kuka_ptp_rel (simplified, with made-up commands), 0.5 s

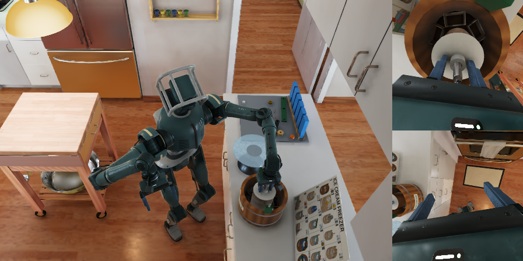R joints 130 76 -84 109 -80 108 -125, 390 -380 372, 42 0 -91, -32 -94 -15, 110. L joints 108 20 -106 67 109 -87 15, 564 116 183, 1 -1 -100, -49 -87 0, 46. Torso joints 450. Base. Camera 985 -680 1507, -53 43 -73, 64 77 0

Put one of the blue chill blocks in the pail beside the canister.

L: PTP_REL {A1 9.66, A2 11.23, A3 -0.15, A4 14.50, A5 4.13, A6 -4.78, A7 10.60}
